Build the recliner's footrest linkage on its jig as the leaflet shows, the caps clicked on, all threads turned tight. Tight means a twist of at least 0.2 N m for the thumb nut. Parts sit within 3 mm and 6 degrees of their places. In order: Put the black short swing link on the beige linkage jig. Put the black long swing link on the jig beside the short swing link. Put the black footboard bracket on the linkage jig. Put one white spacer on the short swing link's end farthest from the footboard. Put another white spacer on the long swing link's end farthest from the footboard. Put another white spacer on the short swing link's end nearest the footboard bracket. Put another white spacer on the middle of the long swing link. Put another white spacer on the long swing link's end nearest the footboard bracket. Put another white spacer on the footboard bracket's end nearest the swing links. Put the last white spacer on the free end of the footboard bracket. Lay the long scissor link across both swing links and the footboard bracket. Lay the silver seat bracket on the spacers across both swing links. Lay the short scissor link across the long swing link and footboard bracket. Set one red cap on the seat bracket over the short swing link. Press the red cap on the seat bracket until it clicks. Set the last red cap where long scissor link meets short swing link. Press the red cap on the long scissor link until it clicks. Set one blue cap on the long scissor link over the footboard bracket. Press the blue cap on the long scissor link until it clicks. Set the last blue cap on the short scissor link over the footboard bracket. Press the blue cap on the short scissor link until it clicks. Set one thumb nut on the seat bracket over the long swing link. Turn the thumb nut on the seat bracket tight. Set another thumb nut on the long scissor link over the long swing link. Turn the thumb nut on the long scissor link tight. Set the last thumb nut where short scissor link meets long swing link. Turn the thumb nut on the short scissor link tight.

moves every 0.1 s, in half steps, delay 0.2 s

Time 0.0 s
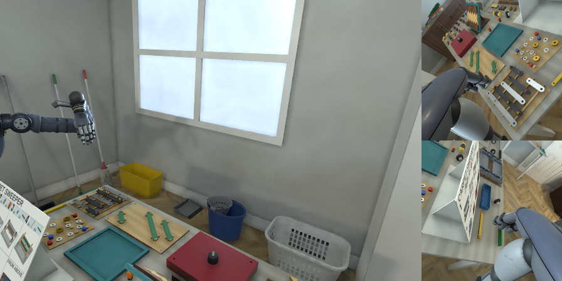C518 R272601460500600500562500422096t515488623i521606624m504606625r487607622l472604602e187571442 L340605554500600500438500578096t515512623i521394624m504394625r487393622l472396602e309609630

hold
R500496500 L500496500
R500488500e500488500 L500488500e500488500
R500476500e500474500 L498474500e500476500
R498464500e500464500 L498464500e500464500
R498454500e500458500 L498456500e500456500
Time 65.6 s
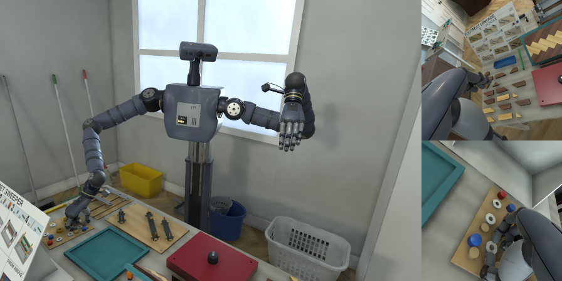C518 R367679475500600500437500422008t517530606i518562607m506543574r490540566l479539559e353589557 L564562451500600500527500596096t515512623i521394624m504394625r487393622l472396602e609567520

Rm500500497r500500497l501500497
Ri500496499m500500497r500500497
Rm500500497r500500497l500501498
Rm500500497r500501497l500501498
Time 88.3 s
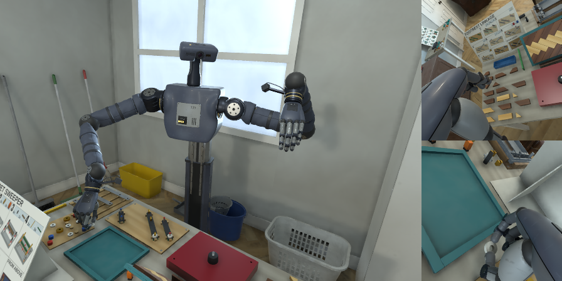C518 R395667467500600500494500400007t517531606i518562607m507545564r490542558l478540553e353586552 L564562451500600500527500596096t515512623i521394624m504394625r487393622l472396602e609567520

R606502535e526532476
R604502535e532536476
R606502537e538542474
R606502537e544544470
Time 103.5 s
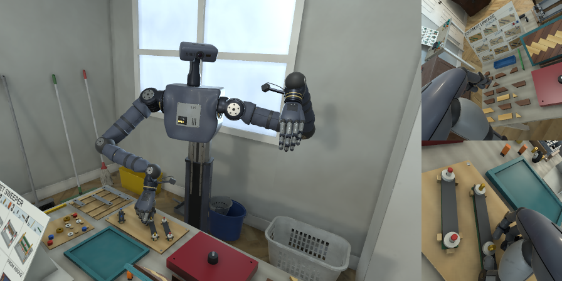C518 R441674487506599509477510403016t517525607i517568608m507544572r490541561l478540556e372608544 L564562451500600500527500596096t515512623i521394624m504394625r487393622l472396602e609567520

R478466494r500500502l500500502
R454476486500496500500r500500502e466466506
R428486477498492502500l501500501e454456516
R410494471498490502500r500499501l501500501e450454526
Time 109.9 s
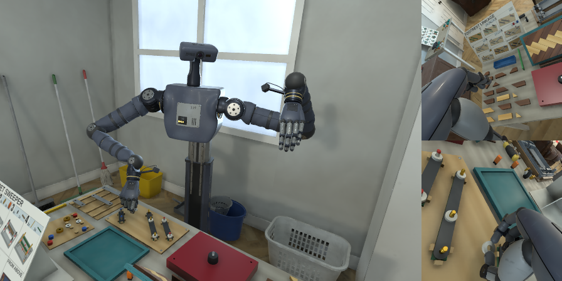C518 R426667496500600500502500400006t518531607i518561608m507544565r489542558l478541553e357598561 L564562451500600500527500596096t515512623i521394624m504394625r487393622l472396602e609567520

R540514522i500497499m500500501r500500501l501500501
R520514512m500500502r500499502
hold
R502500502t500501499m500500502l500500501
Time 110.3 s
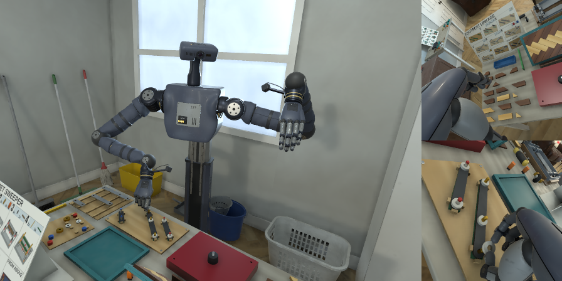C518 R435669501499600500502500400006t517531607i518561608m507544566r490542559l478541554e362604559 L564562451500600500527500596096t515512623i521394624m504394625r487393622l472396602e609567520

R500500500
hold
R498500498502500500500
R496500498506500498500
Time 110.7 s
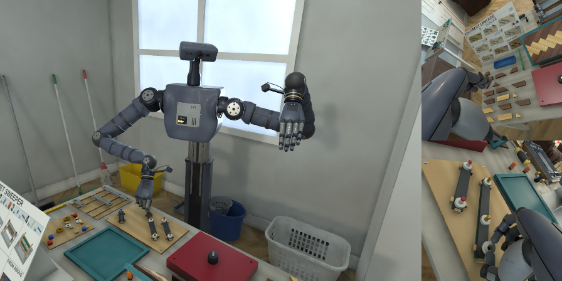C518 R436669502499600501503501400006t518531607i518561608m507544568r490541560l478541554e363605559 L564562451500600500527500596096t515512623i521394624m504394625r487393622l472396602e609567520

R496502498506500498500
R496506500
R500508500
R500510500
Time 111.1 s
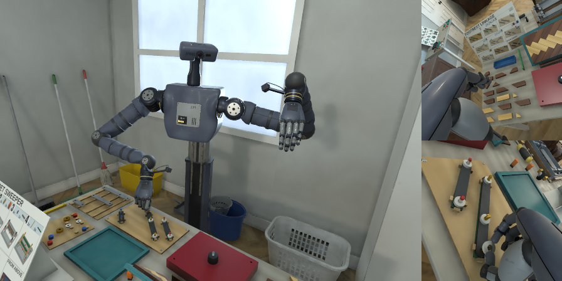C518 R435670501500600504503504400006t518531607i518561608m507544568r490541560l478541554e362604559 L564562451500600500527500596096t515512623i521394624m504394625r487393622l472396602e609567520

R500512500
R500514500
R500514500
R500514502
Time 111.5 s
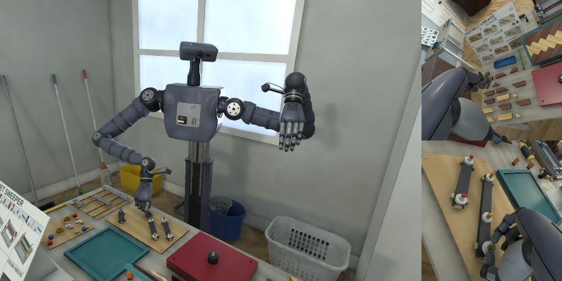C518 R435673501500600504503504400006t518531607i518561608m507544568r490541560l478541554e363605559 L564562451500600500527500596096t515512623i521394624m504394625r487393622l472396602e609567520

R500510502
hold
hold
R500500500
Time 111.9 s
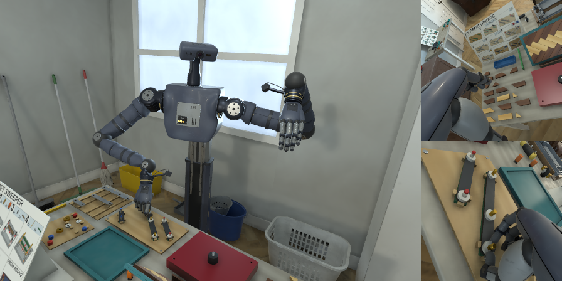C518 R435675501500600504503504400006t518531607i518561608m507544568r490541560l478541554e363606560 L564562451500600500527500596096t515512623i521394624m504394625r487393622l472396602e609567520

hold
Rt500501500i500498499
Rt500501500i500499500
Rt500498500i500502500
Rt500497500i500503500
Rt500495501i500505500
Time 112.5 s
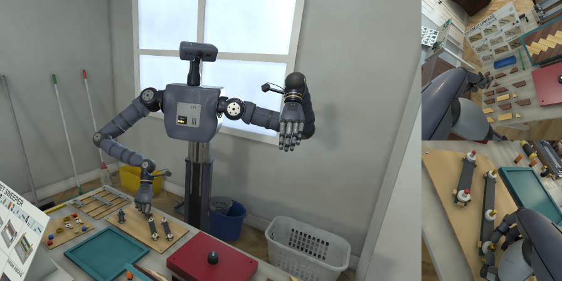C518 R435675501500600504503504400007t518531607i518562608m507544568r490541560l478541554e363606560 L564562451500600500527500596096t515512623i521394624m504394625r487393622l472396602e609567520

Rt500496500i499506500m500500502r500500502l500500501
Rm500499504l501499503
Rm500499505r500500502l501498503
R500492500i500500499r500500502l501499503
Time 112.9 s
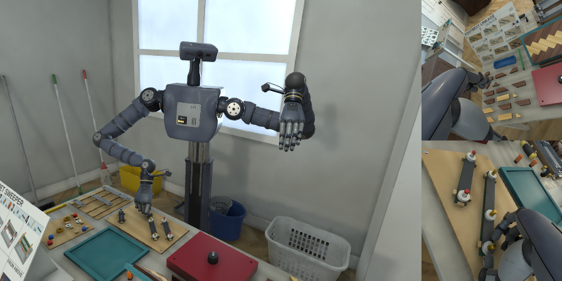C518 R435675501500600504503504400015t518526607i517568608m507544571r490541562l478540556e363606560 L564562451500600500527500596096t515512623i521394624m504394625r487393622l472396602e609567520

R500478500r500500502
R492468498500502500500m500500501r500500502l500500502
R480468494500504500500r500500502
R460474488500514502500e480478502
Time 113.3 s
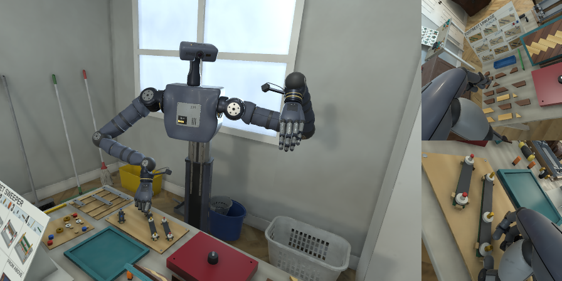C518 R434671501500600503502503400015t518526607i517568607m507543573r490541564l479539559e362604560 L564562451500600500527500596096t515512623i521394624m504394625r487393622l472396602e609567520

R440484482500526500500r500499501e480478508
R428492477500534500500r500499501e480480516
R424498477500536500500e484482518
R424500477498536500500e486486516
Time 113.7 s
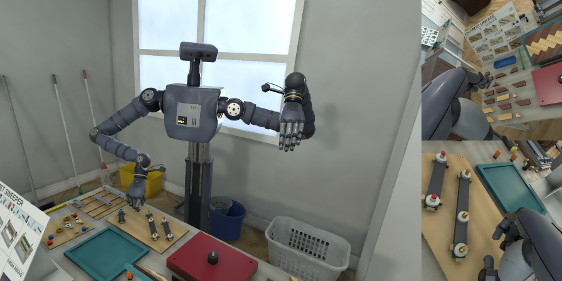C518 R421666497501600503481503402015t518526607i517568607m507543574r490540566l478539560e358600562 L564562451500600500527500596096t515512623i521394624m504394625r487393622l472396602e609567520

R424500477498536502500e488488512
R424500477500536502500
R424500475500536500500
R424500477498536500500
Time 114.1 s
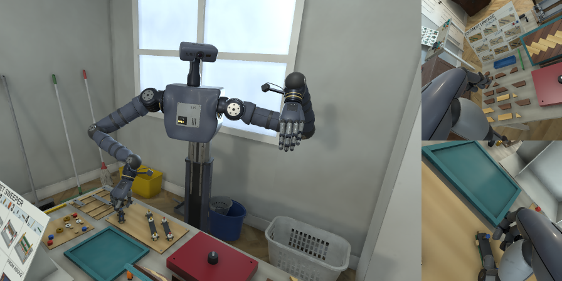C518 R404667491501600502455503411015t518526607i517568607m507543574r490540566l478539560e355597564 L564562451500600500527500596096t515512623i521394624m504394625r487393622l472396602e609567520

R424500477498538502500
R424500477500538502500
R426498477500536502500e496490492
R424498477500536502500
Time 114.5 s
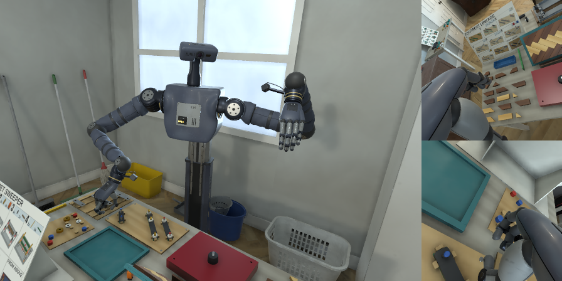C518 R389667487501600501434502424015t518526607i517568607m507543574r490540566l478539560e354595565 L564562451500600500527500596096t515512623i521394624m504394625r487393622l472396602e609567520

R424500475498536500500
R426500475498536500500
R424500477500536502500
R426502477500536502500
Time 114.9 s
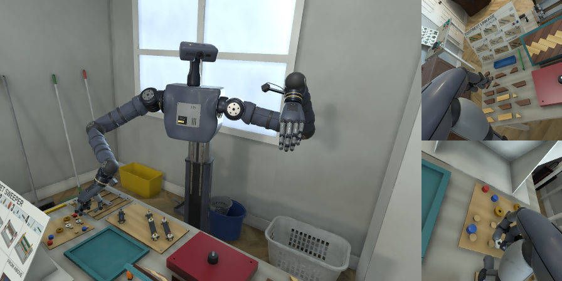C518 R371667481501600500414501448015t518526607i517568607m507543574r490540566l478539560e354594563 L564562451500600500527500596096t515512623i521394624m504394625r487393622l472396602e609567520

R428508477500536502500
R442516482500528502500
R462522488500516502500
R482520496500508502500
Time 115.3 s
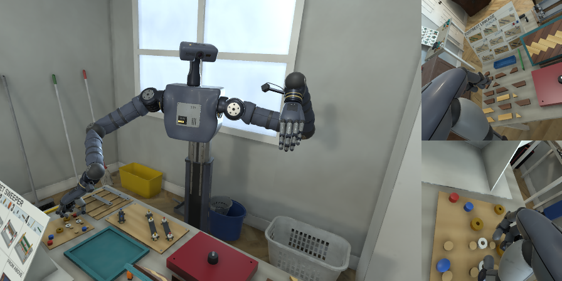C518 R357669477501600500405501469015t518526607i517568607m507543574r490540566l478539560e356596559 L564562451500600500527500596096t515512623i521394624m504394625r487393622l472396602e609567520

hold
hold
hold
R500510500e500498496
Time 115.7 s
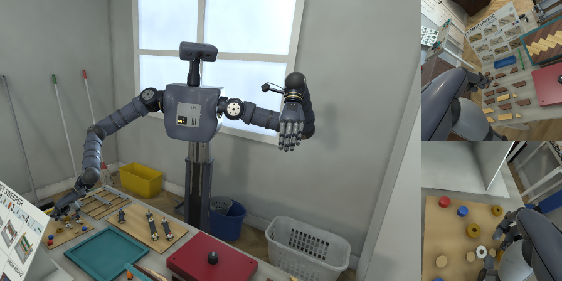C518 R355671476500600500404500472015t518526607i517568607m507543574r490540566l478539560e358597558 L564562451500600500527500596096t515512623i521394624m504394625r487393622l472396602e609567520

R500520500
R500528500
R500534502
R502528502498500500500
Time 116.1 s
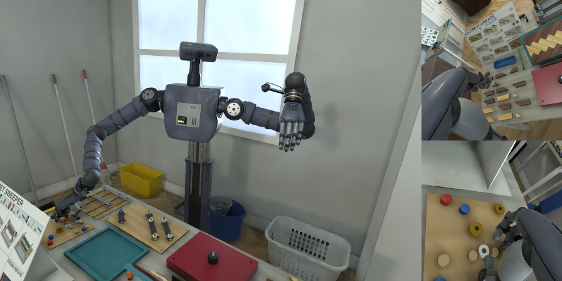C518 R355676476500600500404500471015t518526607i517568607m507543574r490540566l478539560e358598557 L564562451500600500527500596096t515512623i521394624m504394625r487393622l472396602e609567520

R502518500
hold
hold
Rt499500500
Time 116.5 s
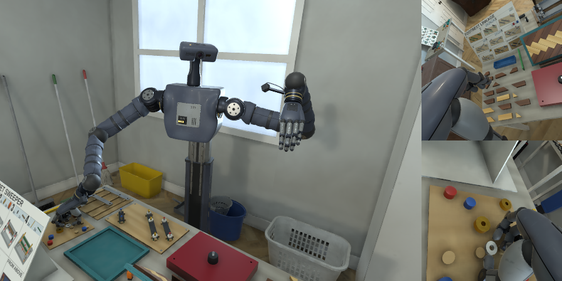C518 R355679476500600499404500472015t518526607i517568607m507543574r490540566l478539560e360600556 L564562451500600500527500596096t515512623i521394624m504394625r487393622l472396602e609567520

Rt500505500i501496501
hold
R498504502i500495500
Ri500495500
Ri500495500
Rt500499499i500499499
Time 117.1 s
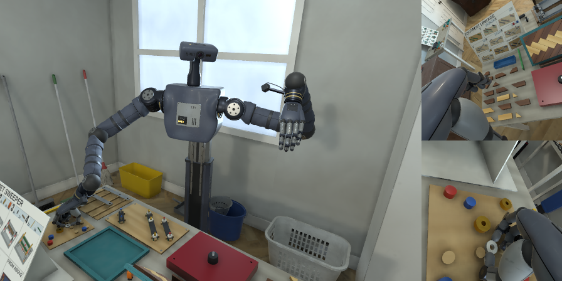C518 R355679476500600499404500472008t518530607i518563608m507543574r490540566l478539560e360600557 L564562451500600500527500596096t515512623i521394624m504394625r487393622l472396602e609567520

Rt500501498i501498498m500500497r500500497l501500497
Rt500502498
Rt500504499i500496499m500500497r500500497
Rm500500497r500500497l501501497
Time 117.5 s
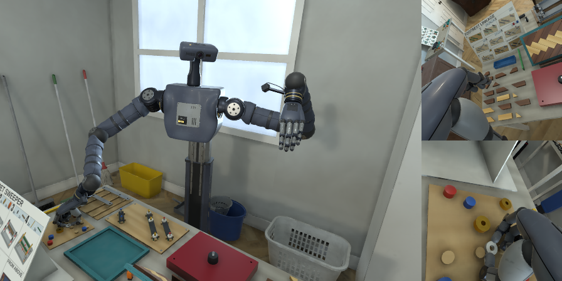C518 R355679477500600499404500471008t518530606i518562607m507543572r490540564l479539558e360600557 L564562451500600500527500596096t515512623i521394624m504394625r487393622l472396602e609567520

Rm500500497
Rm500500497r500500497
Rm500500497r500501497l500501498
R500496500
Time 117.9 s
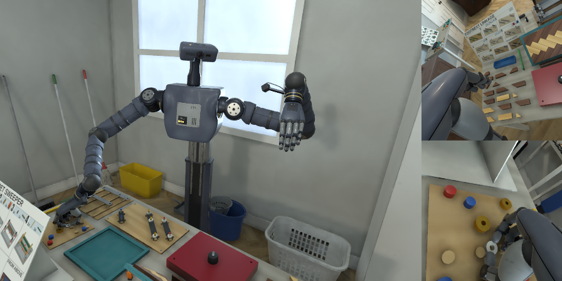C518 R355679477500600499404500471006t518531606i518562608m507543568r490540561l479540555e360600557 L564562451500600500527500596096t515512623i521394624m504394625r487393622l472396602e609567520

R500488500
R500478500i501496498m500501498r500501499l500501499
R500472500
R512464500
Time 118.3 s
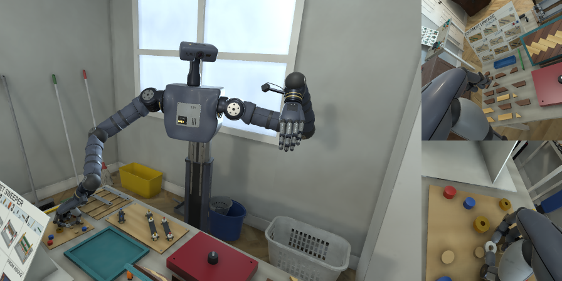C518 R355678477500600499404500472006t518531606i518562608m507543566r490541558l479541553e359599557 L564562451500600500527500596096t515512623i521394624m504394625r487393622l472396602e609567520

R530456506500498500500
R556460510500494500500e492490502
R582474517502492500500e502500496
R600488521502490500500e512514492
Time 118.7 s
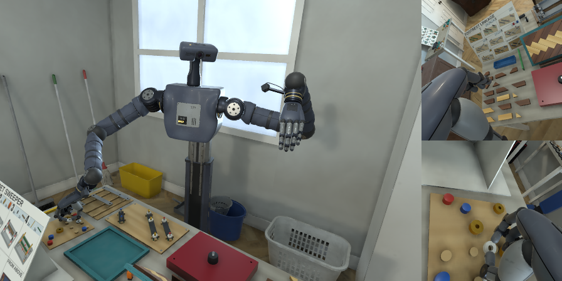C518 R362668478500600499405499470007t518531606i518561608m507544564r490542558l478542552e357597558 L564562451500600500527500596096t515512623i521394624m504394625r487393622l472396602e609567520

R608498521500490498500e520524490
R610502521500490500500e526530484
R610502523500490500500e532532480
R604502523502490500500e534532480
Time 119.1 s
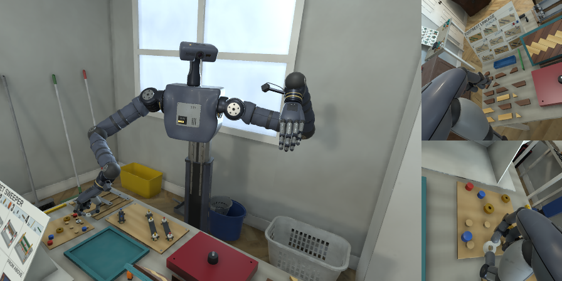C518 R385667482500600499407499463007t518531606i518561608m507544564r490542558l478542552e361601556 L564562451500600500527500596096t515512623i521394624m504394625r487393622l472396602e609567520

R596502519502490500500e536532478
R578506515500492500500e532528482
R552514510e524520488
R526514506
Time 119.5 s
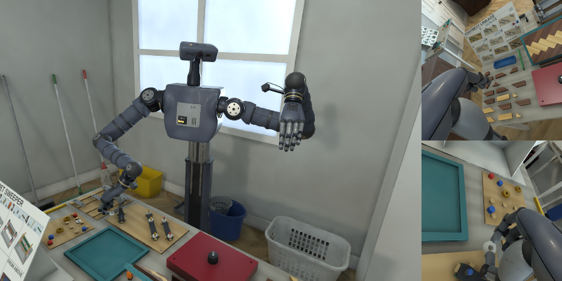C518 R404667486500600500410500456007t518531606i518561608m507544564r490542558l478542552e369608551 L564562451500600500527500596096t515512623i521394624m504394625r487393622l472396602e609567520

hold
R502500500
hold
hold
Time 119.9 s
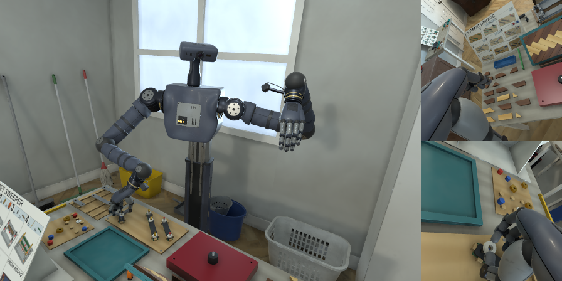C518 R409669488500600499410499456007t518531606i518561608m507544564r490542558l478542552e371610551 L564562451500600500527500596096t515512623i521394624m504394625r487393622l472396602e609567520

R496504500504500492500
R494506500508500488500
R496506500506498490500
R500506500
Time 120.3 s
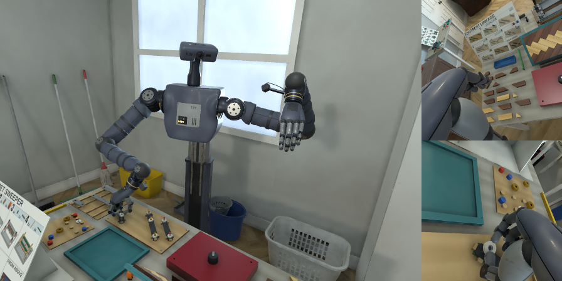C518 R409670488505600503410506456007t518531606i518561608m507544564r490542558l478542552e370609551 L564562451500600500527500596096t515512623i521394624m504394625r487393622l472396602e609567520

R500510500500500500500
R500512500
R500514500
R500514500
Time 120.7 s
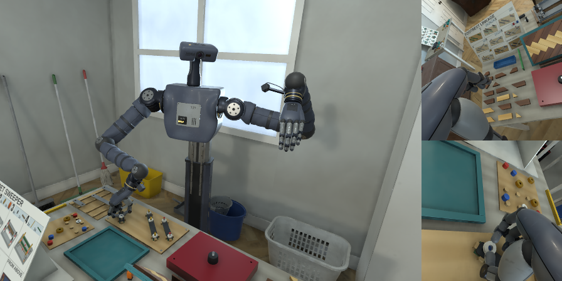C518 R409672488506600503411507456007t518531606i518561608m507544564r490542558l478542552e370609552 L564562451500600500527500596096t515512623i521394624m504394625r487393622l472396602e609567520

R500514500
R500512502
hold
R500502500
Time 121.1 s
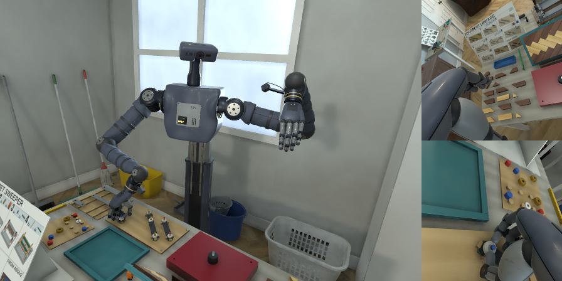C518 R408675488506600503411507456007t518531606i518561608m507544564r490542558l478542552e371610552 L564562451500600500527500596096t515512623i521394624m504394625r487393622l472396602e609567520

hold
hold
Rt500502499i500497499
Rt500501500i500499500
Rt500499500i500501500
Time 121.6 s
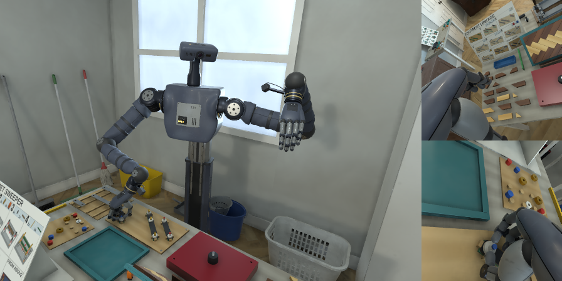C518 R408675488506600503411507456007t518531606i518561608m507544564r490542558l478542552e371610552 L564562451500600500527500596096t515512623i521394624m504394625r487393622l472396602e609567520

Rt500497501i500502500
Rt500496500i500504500
Rt499496500i499506500m500500502r500500502l500499502
Rm500499506r500499504l500498504
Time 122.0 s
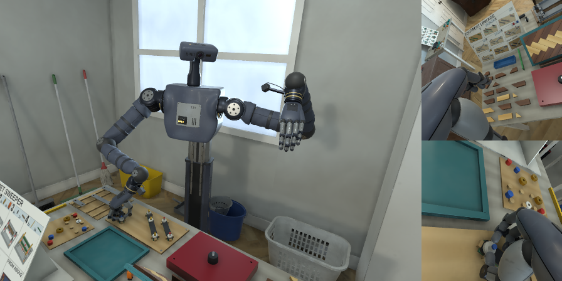C518 R409675488506600503411507456010t518529607i518564608m507544564r490542558l478542552e371610552 L564562451500600500527500596096t515512623i521394624m504394625r487393622l472396602e609567520

Rm500499507l500500503
R500498500m499500506r500500504l501499504
R500486500m499500504l501499503
R498472500r500500502l501499503
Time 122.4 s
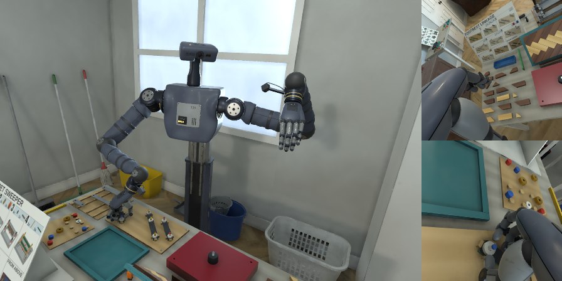C518 R408675488506600503411507456014t517526607i517568608m507543571r490541562l478541556e371610552 L564562451500600500527500596096t515512623i521394624m504394625r487393622l472396602e609567520

R490466500500498500500r500500502l500500502
R476468500500496500500m500500501l500500501
R446476496498488502500r500499501
R420488493498480502500r500499501e446450532
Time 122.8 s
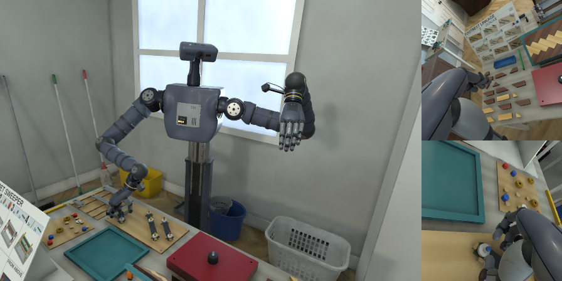C518 R407669488506600503411507455015t517526607i517568608m506543573r490541565l479539559e368608553 L564562451500600500527500596096t515512623i521394624m504394625r487393622l472396602e609567520

R404496493498474502500
R398498493498470504500
R396498493496470504500
R398500493496472502500
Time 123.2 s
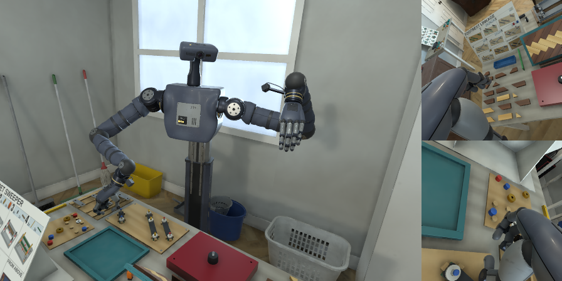C518 R386667486503600503421504438015t517526607i517568608m506543574r490540566l479539559e356597562 L564562451500600500527500596096t515512623i521394624m504394625r487393622l472396602e609567520

R406504495496474502500
R418512495496476502500
R446520498498484502500e490480512
R472522500
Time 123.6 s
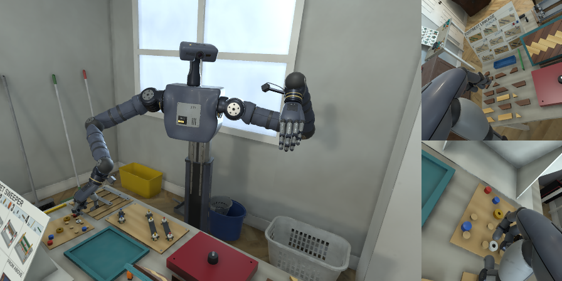C518 R366668484501600501435501424015t517526607i517568608m506543574r490540566l479539559e350587571 L564562451500600500527500596096t515512623i521394624m504394625r487393622l472396602e609567520

R490514498500498500500
R498506500
R500500500
hold
